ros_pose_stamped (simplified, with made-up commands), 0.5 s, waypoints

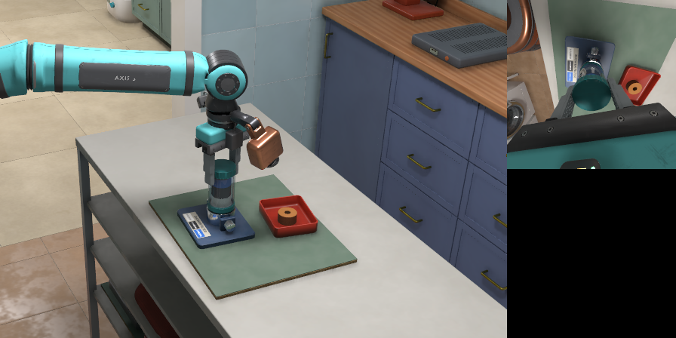R 742 16 138, 0 0 -100, 81 58 0, 58. Camera 537 -1515 1024, 15 86 -49, 99 -15 4
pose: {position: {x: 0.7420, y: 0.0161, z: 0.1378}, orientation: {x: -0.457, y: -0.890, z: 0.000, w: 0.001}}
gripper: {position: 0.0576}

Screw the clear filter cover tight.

pose: {position: {x: 0.7424, y: 0.0153, z: 0.1375}, orientation: {x: -0.879, y: -0.477, z: 0.000, w: 0.001}}
gripper: {position: 0.0517}
